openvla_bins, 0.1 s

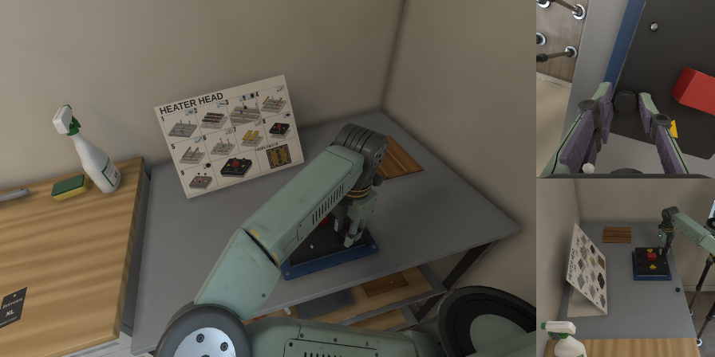R 183 123 602, 11 71 69, -56 -53 64, 31. Base. Camera 1459, -11 -71 -69

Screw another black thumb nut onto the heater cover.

128 128 128 123 95 96 66 128 128 128
